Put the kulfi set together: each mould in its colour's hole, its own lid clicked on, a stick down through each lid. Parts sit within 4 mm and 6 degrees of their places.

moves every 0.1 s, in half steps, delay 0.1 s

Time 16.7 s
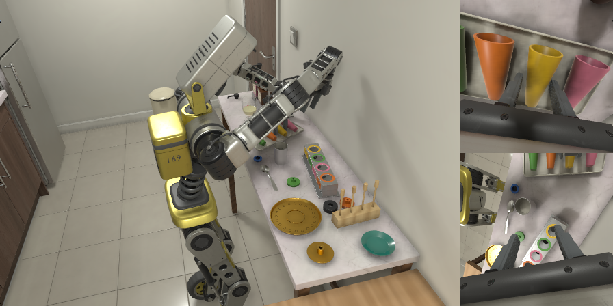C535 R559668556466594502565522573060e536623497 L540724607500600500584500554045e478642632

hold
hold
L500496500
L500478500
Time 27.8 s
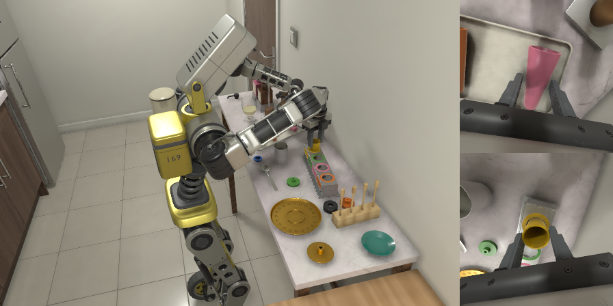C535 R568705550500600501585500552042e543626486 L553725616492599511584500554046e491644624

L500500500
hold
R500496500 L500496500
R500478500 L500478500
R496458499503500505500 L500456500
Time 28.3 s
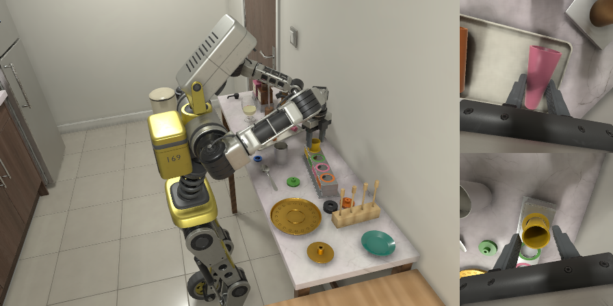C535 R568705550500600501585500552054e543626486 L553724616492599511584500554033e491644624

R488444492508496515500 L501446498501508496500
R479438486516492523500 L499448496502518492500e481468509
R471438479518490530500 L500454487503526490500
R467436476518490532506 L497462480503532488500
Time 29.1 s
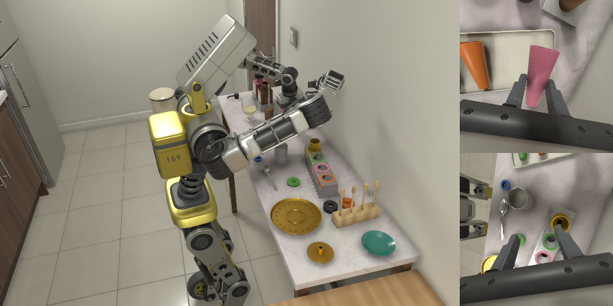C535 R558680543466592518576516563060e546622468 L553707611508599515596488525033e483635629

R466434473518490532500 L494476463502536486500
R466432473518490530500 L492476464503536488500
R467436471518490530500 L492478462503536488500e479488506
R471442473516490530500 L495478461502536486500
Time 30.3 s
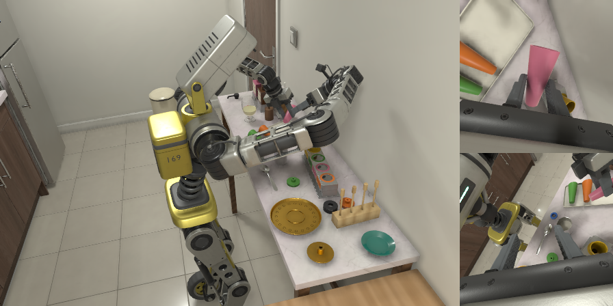C535 R546655532430565531558526577060e548625453 L547692586545589499576461447033e469633634

L490480457501536488500
L490480457504536487500
L490482457504536487500
L490480457502536486500
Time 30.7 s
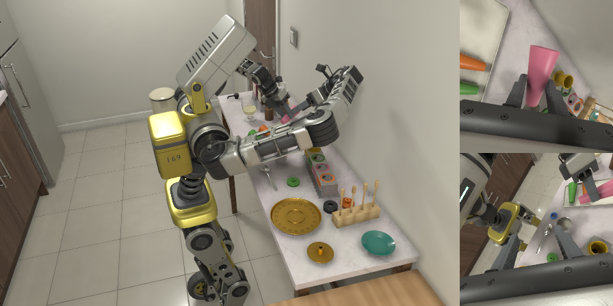C535 R546655532430565531558526577060e548625453 L545688576552585488554457428033e467632635

L488480457502536486500
L488480457504536487500
L488480457504536487500
L488480457502536486500
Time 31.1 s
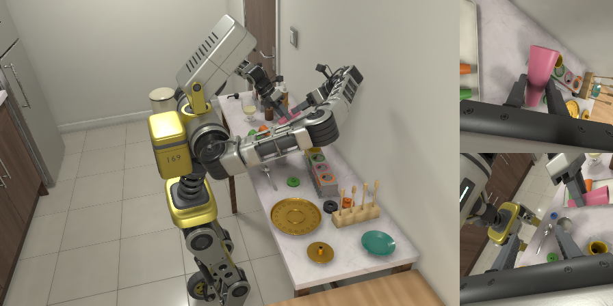C535 R546655532430565531558526577060e548625453 L543683567555580476528455416033e465633635

L488480457501536488500
L488480457504536487500e503492497
L488480457504536487500e502492499
L486480456502538486500e506496495
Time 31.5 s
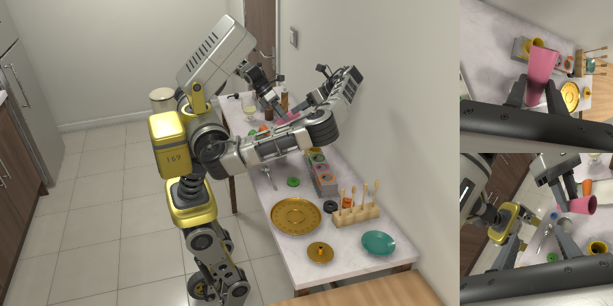C535 R546655532430565531558526577060e548625453 L540679558555575463500455410033e466632635

L486480456502538486500
L485480458504536487500
L485480458504536487500
L485480458502536486500
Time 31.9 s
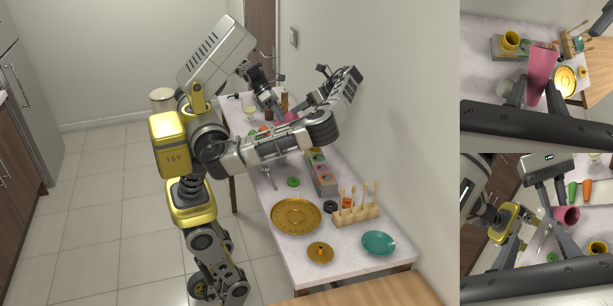C535 R546655532430565531558526577060e548625453 L537675548550571450471459413033e467631634

L487482459501536488500
L486484463503532488500
L490486470503526490500
L492490479500518494500
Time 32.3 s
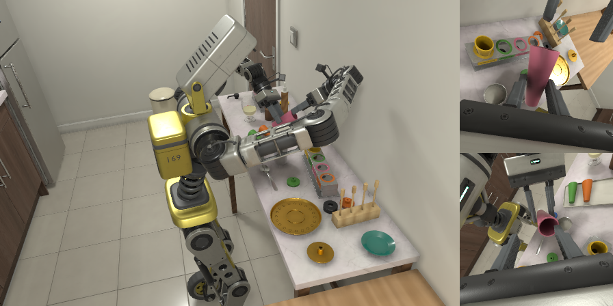C535 R546655532430565531558526577060e548625453 L534671540542568440446465423033e471631633

hold
L499498498501502498500
hold
L500500500
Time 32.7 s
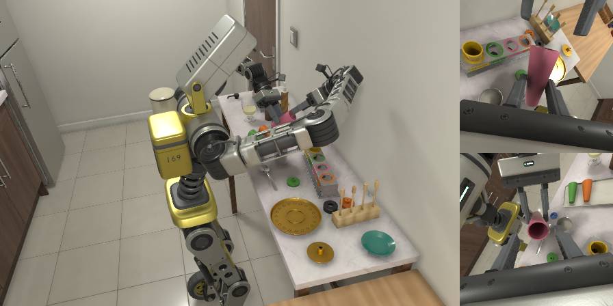C535 R546655532430565531558526577060e548625453 L533670537539567437439467428033e472632633

R499502502
R493516502501500502500
R487530502
R480534505
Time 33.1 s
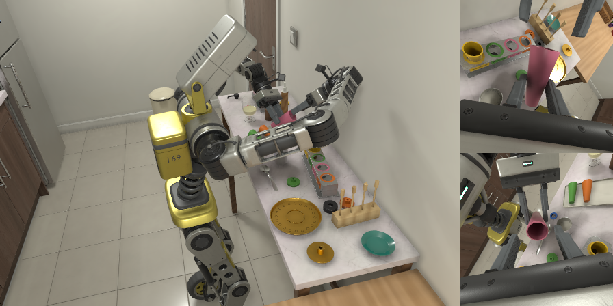C535 R545656533430564531558526577060e548626453 L533670537539567437439467428033e472632633

R476528510
R479520508499500502500e499498498
R486514506e500500500
R493506504
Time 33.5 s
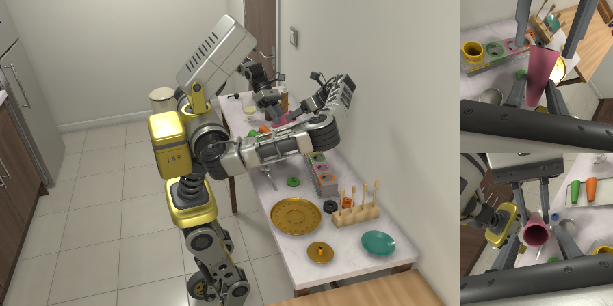C535 R540663534429563531558527577060e549628451 L533670537539567437439467428033e472632633

hold
hold
R500500500500500500478
hold
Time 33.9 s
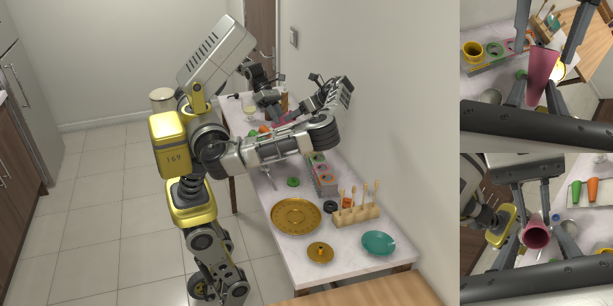C535 R540663535429563531557527577060e549628452 L533670537539567437439467428033e472632633

hold
hold
L500500500500500500517
hold
hold
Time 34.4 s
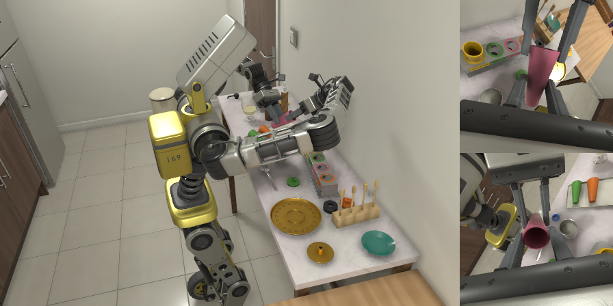C535 R540663535429563531557527577042e549628452 L533670537539567437439467428042e472632633

hold
R502498499501500498500 L498498501
R512490495499500496500 L492486514
R524484490498500493500 L484472527500498500500
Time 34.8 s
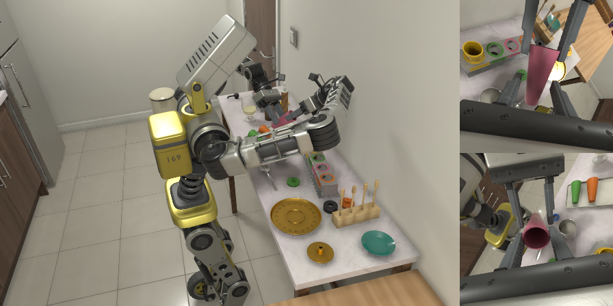C535 R540663534429564531558526577042e549628451 L532669537539567437439467428050e472632633

R531488486493500488500 L480466534498486506500e452492513
R534500483491500481500 L484466535497474512500e454484509
R540516478488500471500 L485468535496468515500
R544528477487500467500 L487470538495466517500
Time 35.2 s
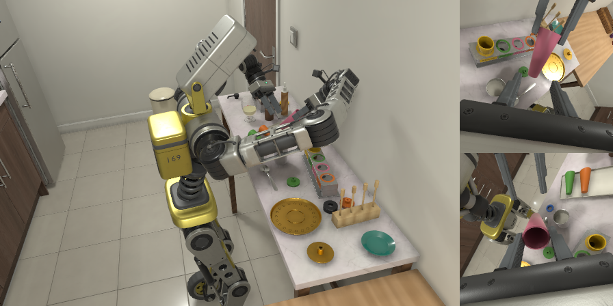C535 R547662531437573528561524576042e548625452 L529662544544568441451463421050e463630635

R544538477485500466500 L489470538496464515500
R544544479483500466500 L490472541494464515496
R542546479483500464500e491478502 L491476543494466515500
R539546480485500464500e490478499 L493482546496466515500
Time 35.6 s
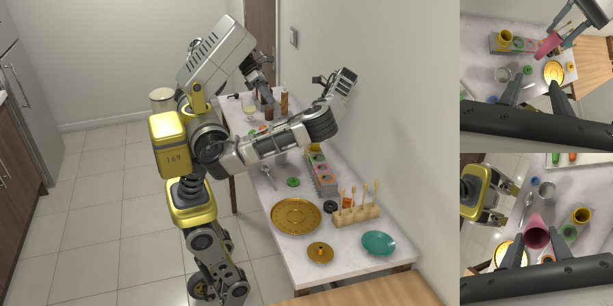C535 R556670526458589518566516574042e546621452 L526656553550571450478455414046e455629636

R537546480485500464500 L492488548496464515500
R537548480483500464500 L490492549496464515500
R535546481483500464500 L489494551496466515500
R532542482486498469500 L489498551496466515500
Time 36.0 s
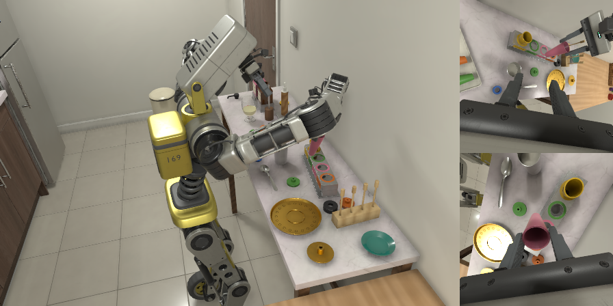C535 R565680522483598507569506572042e544617452 L524653564553575461506451413046e449631637

R527532487490500476500 L489500551496464515500
R517522490492500483500 L489502551496464515500
R507510496496500491500 L490506549496466515500e479504500
L489510545496470515500
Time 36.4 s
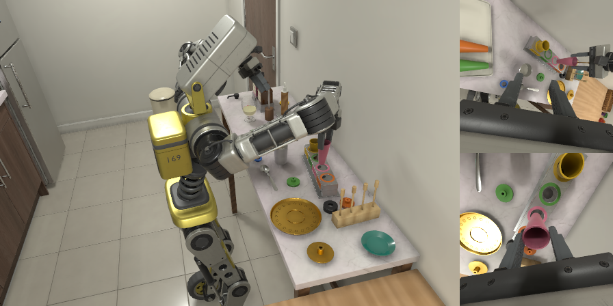C535 R570687519499600500569500573042e544616454 L522653575553580472534450421046e444633638

R500500500500500500500 L491516539496472513500
L492522533497472512500
L491530531496470513500
L492536529496468515500
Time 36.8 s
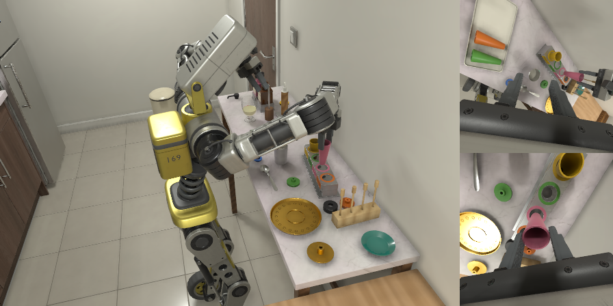C535 R570687519500600500569500572042e544616454 L520657583551584481555451432046e441635638

L493542525496466515500
L494546521496466515500
L495548517496466515500
L494548513496464515500
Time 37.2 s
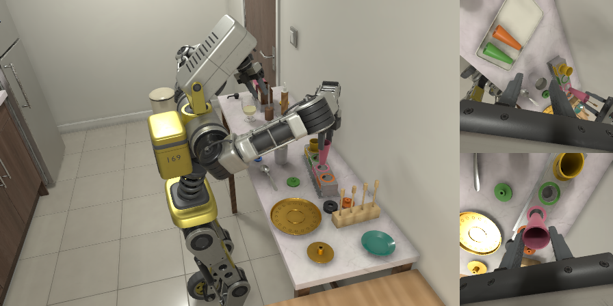C535 R570687519500600500569500572042e544616454 L518666588544589489575457451046e440637638

L495550511496464515500
L495550509496464515500
L494550505496466515500
L495550503496466515500e519490499
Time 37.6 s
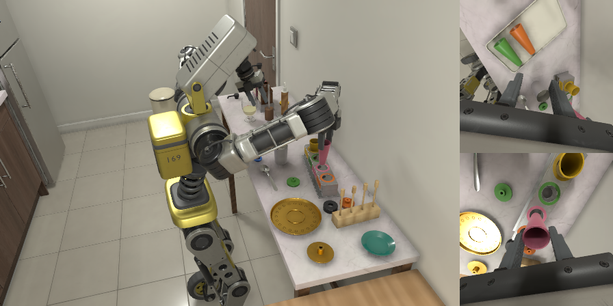C535 R570687519500600500569500572042e544616454 L517677590536593497590465474046e443638639

L495550503496464515500
L497548503496464515500
L496550501494464515500
L496550501494464515500
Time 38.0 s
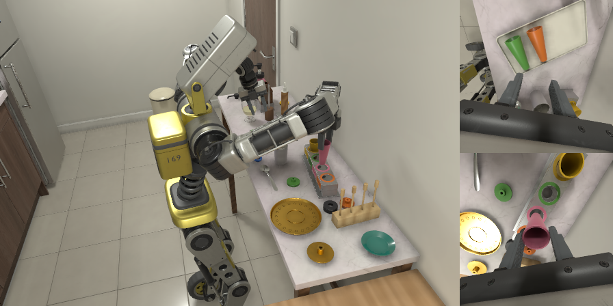C535 R570687519500600500569500572042e544616454 L516688591525597501597475500046e448636638

L496548501496464515500
L496548501496466515500
L496548499496466515500
L496548499496464515500e530496496
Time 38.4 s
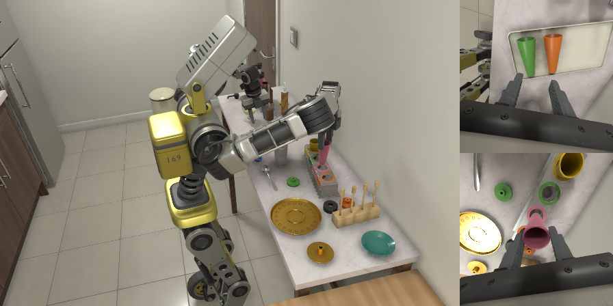C535 R570687519500600500569500572042e544616454 L515699591513599503595487527046e454636638

L496548499496466515500
L496544499494468513500
L496534499495476509500
L498522499498484508500
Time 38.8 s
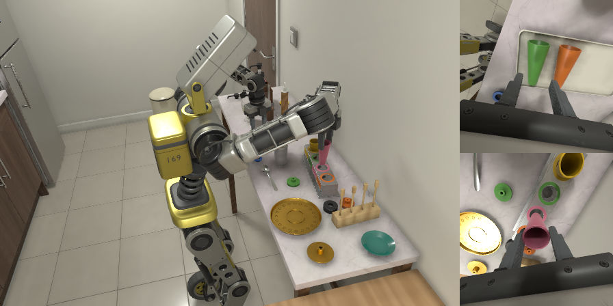C535 R570687519500600500569500572042e544616454 L515709591502600501587498550046e460637637

L498510499499492504500
hold
L500500500
hold
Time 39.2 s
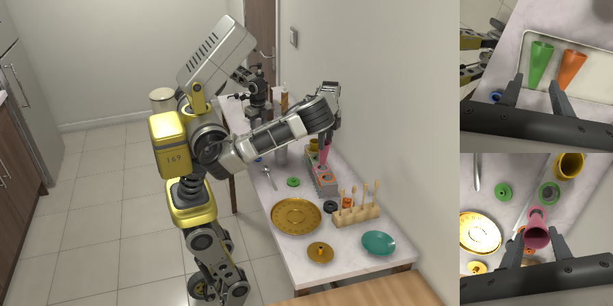C535 R570687519500600500569500572042e544616454 L514711591500600500584500555046e462638637

R500504500
R500518500499500498500
R502536499 L500504500
R502554501499500498500e509514511 L498520499
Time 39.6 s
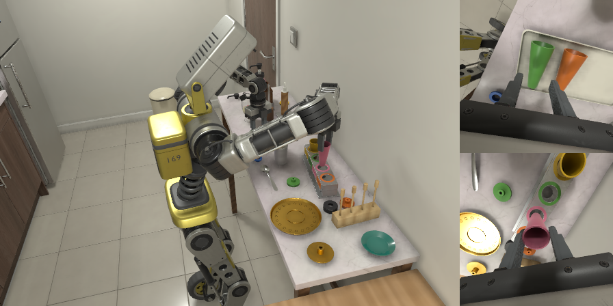C535 R569689519501600499569500573042e544616454 L515711591500600500584500554046e462638637

R502564501e511518514 L498540499500502500500
R500554500499500498500 L499552502
R501540498 L499554502500502500500e513532500
R500530500 L500542500e505530504
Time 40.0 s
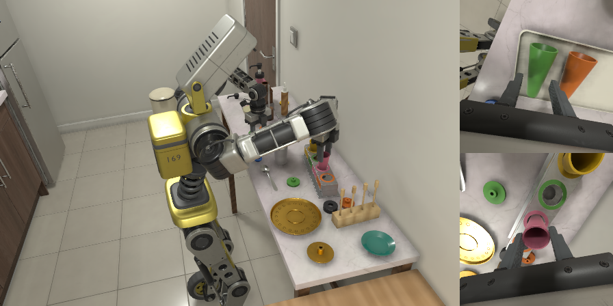C535 R570701519502600499569500573042e546620456 L514720591500600500585500553046e464640637

R500524500 L500528500e504516501
R500512500
hold
L500498500
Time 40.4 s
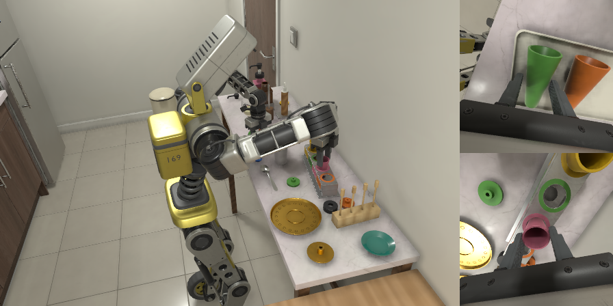C535 R570705519502600498569500572042e547622457 L514725591500600500585500553046e465644637

R500500500500500500512 L500500500500500500484
R500500500
hold
hold
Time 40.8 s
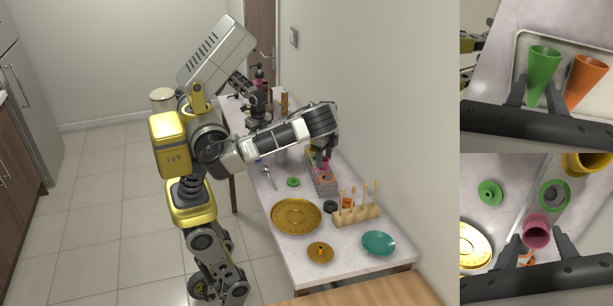C535 R570705519502600498569500572054e547622457 L514725591500600500585500553033e465644637

R500496500 L500496500
R500482500 L500480500
R499466504499500502500 L500460500
R496448515502500509500 L500446500507508498500
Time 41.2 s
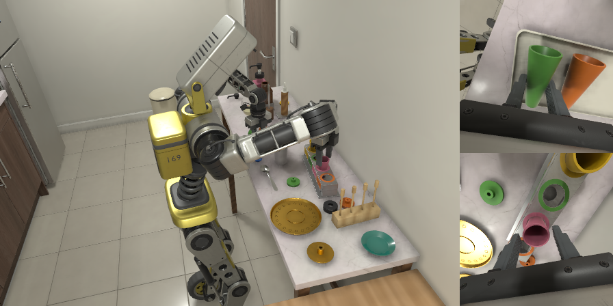C535 R570703519502600498569500572054e547622457 L514722591500600500585500553033e465643637

R490436533501500517500 L502442501513518498500
R486430548502500521500 L506446500520524497500
R483430560501500523506 L511454499522526496500
R483430564503500524500 L512460493522528496500
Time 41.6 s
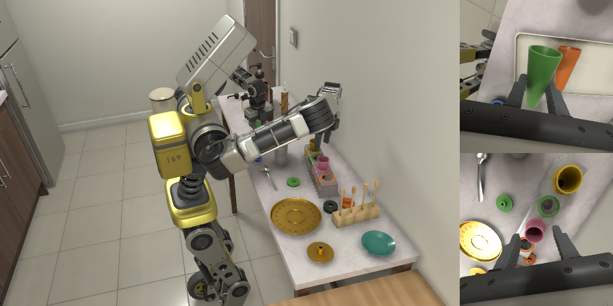C535 R568689527489599500569507572056e546620460 L515710591503599511591493541033e465639637

R483430566503500524500 L515462490522530496500
R482434561501500523500 L518462487523530494500e541464474
R484440556502500521500 L522464483523530494500
R490454543502500515500 L525468480523528494500
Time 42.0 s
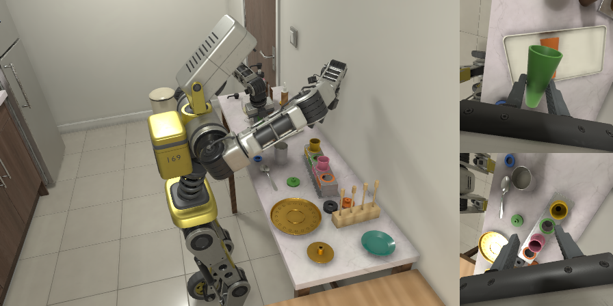C535 R564674541472596501566518573060e545621475 L519701588511596526597484518033e472632633

R494470527501500511500 L526472476523528494500
R497486512 L528478475523530494500
L529480473524530497500
L531482472523528494500
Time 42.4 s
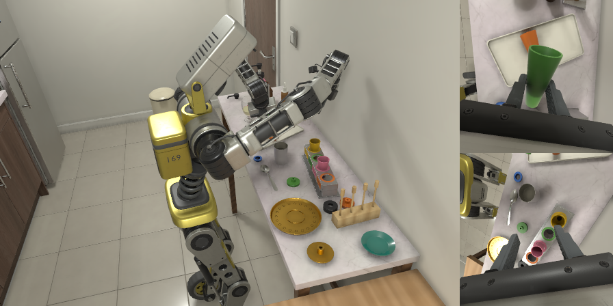C535 R562668546466594502565523573060e542623484 L524696583522590538598479493033e482626626

R502500501 L532486470523528494500
L532490470523530494500
L532490470522530496500
L532490470522530496500e535478450
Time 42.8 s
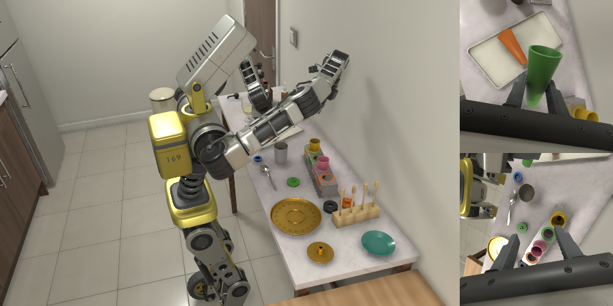C535 R562668546466594502565522573060e542623484 L531693577534581547593479469033e493621616

L532492468523528494500e536482448
L535492466523528494500
L532494468523530494500
L532494468523530494500
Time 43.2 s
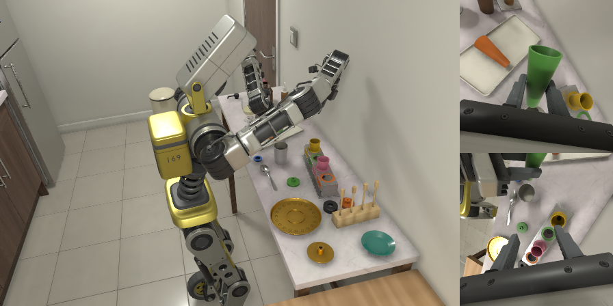C535 R562668546466594502565522573060e542623484 L538691570548571551583483446033e500618605

L533494466523530494500
L533494464523528494500
L533494466523528494500
L533496466522530496500
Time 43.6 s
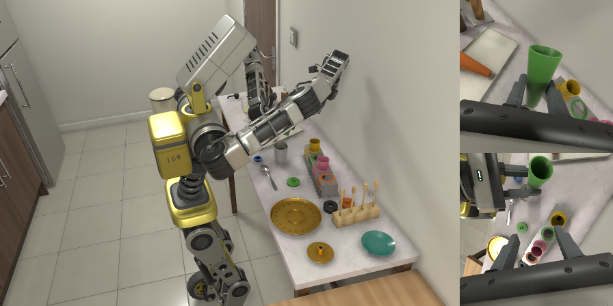C535 R562668546466594502565522573060e542623484 L545690562562560551568491428033e506617595

L532496463522530496500
L532496463523530494500
L532496463523530494500
L529496465522528496500
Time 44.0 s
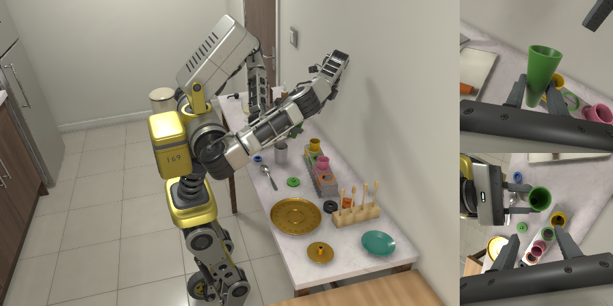C535 R562668546466594502565522573060e542623484 L552689554575549545550502414033e509616586

L529496467520526495500
L522498475516520496500
L513498483509514496500
L507498492
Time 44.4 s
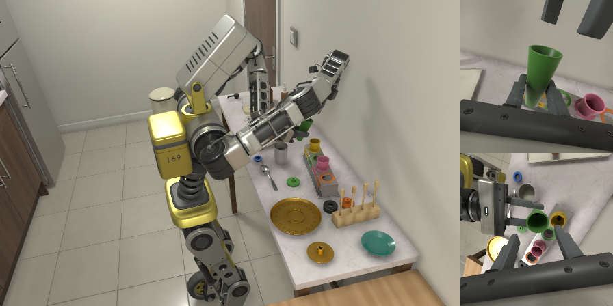C535 R562668546466594502565522573060e542623484 L558689548583541538536513407033e511616580

hold
L500500500500500500500
hold
R500502500
R495514503
R488528505501502498500
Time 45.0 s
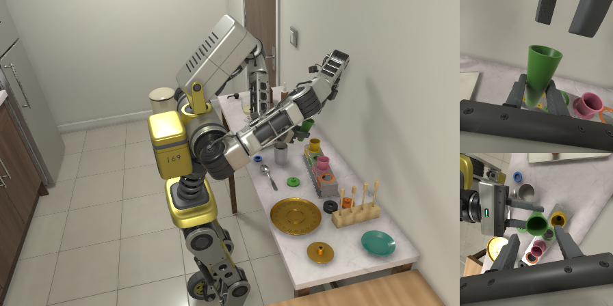C535 R562668546466594502565522573060e542623484 L558688547584540537534514407033e511615579

R486536504e504500487
R489534503 Le498494493
R491526502
R492520500
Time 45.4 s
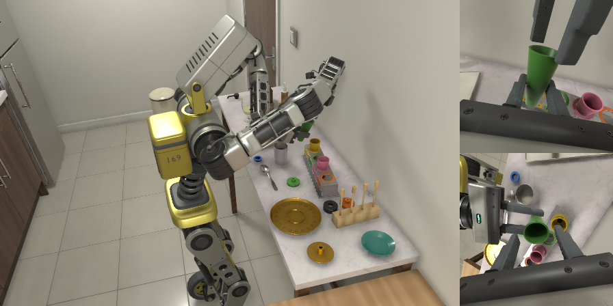C535 R560675547467594502566521572060e543623482 L558688548584540537534514407033e511615578

hold
hold
R500500500
R500500500500500500478
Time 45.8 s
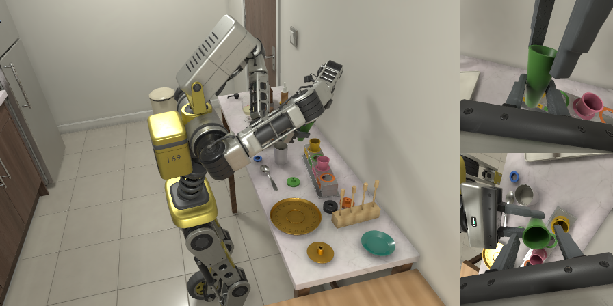C535 R559678547467594502566521572060e544624481 L558688548584540537534514407033e511615578

hold
hold
hold
L500500500500500500517
hold
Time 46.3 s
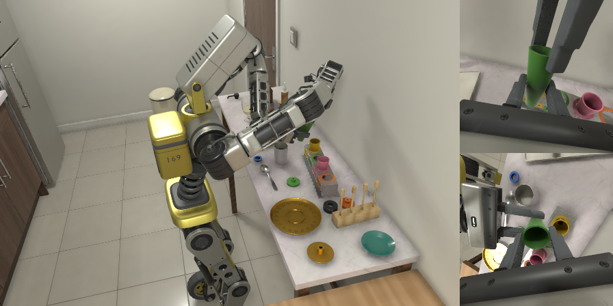C535 R559678547467594502566521572042e544624481 L558688547584540537534514407033e511615578

hold
hold
L491496495
L472486488
